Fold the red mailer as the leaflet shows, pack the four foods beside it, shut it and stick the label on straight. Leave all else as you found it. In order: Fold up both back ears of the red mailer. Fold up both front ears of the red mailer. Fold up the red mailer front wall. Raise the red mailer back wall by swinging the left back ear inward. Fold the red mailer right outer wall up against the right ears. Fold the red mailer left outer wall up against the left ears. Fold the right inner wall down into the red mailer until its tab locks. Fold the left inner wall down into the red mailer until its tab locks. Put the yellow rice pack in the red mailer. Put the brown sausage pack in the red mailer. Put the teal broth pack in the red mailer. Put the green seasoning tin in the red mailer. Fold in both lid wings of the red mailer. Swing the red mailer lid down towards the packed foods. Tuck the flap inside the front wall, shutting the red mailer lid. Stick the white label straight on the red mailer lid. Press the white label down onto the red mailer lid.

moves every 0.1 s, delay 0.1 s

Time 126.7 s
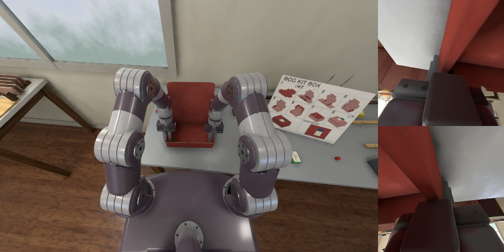C557 R535674336500593464600500499012e541563321 L472671336500592460600499498014e465562323 E500557

hold
hold
hold
hold
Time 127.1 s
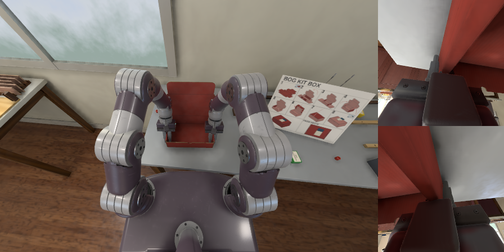C557 R535674336500593464600500499012e541563321 L472671336500591459600500498014e465562323 E500557

hold
L505513498498500501500
L505516498497500501500
L505518498497501500500
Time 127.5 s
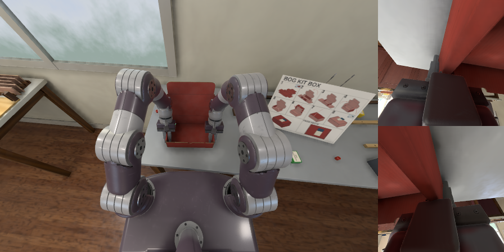C557 R535674336500593464600500499012e541563321 L471672336499591458600500498014e466563324 E500557

L505517498497500500500
L505516498496500500500
R501501502500500500500 L501500502499500500500
hold
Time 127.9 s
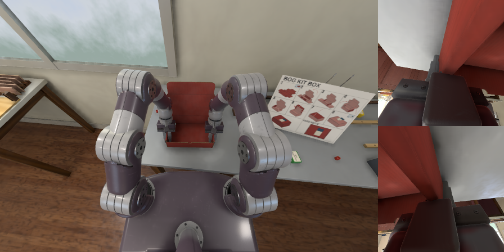C557 R535674336499593464600500498012e541563320 L471673336499592460600500497013e465562323 E500557

hold
hold
hold
R500501496499500500516 L500501497499500500515
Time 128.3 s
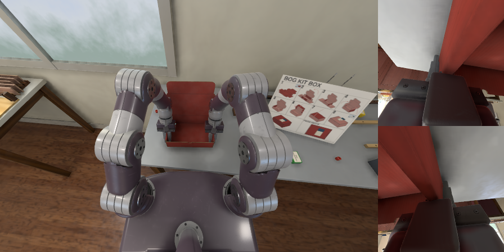C557 R534674336500593464600500499012e540563319 L471673336499592460600500498013e465562322 E500557

R500502493498501500500 L500502496
R500502491497501500500 L500503495
R500502489496500500500 L499503495499500500500
R500496491 L499497495
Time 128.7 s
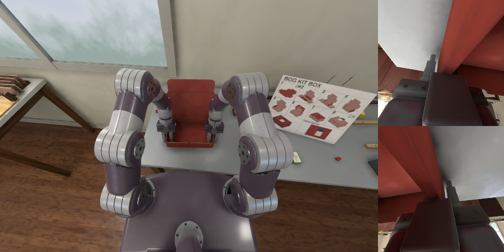C557 R534673334499593463600500498028e540562318 L471673336499592461600500498028e465562321 E500557

R500488495500500500500 L499487498501500500500
R501473511513500500500 L500472513513500500500
R501460527526499500500 L500461527526502499500
R501460533531491500500 L501461533532510498500
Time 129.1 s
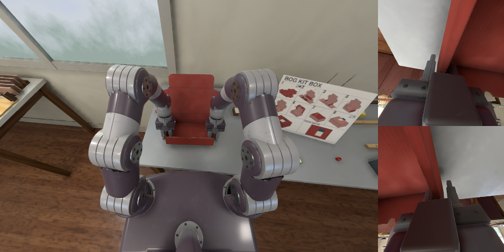C557 R535666337499597475600500498028e541557312 L471665339499596473600500497028e464556315 E500557

R500469531529483500500 L501468531529517498500
R500483521518486500500 L501482521518513499500
R500494509 L500494509
L500500502501501500500
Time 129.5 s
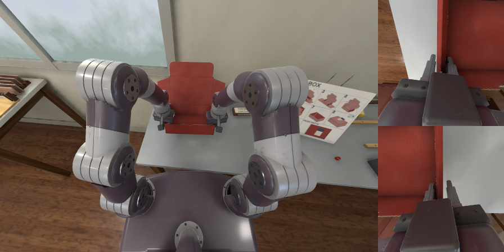C557 R535654349500600508599499515028e542545299 L471654350500600507598501481028e462544303 E500557

hold
hold
hold
hold
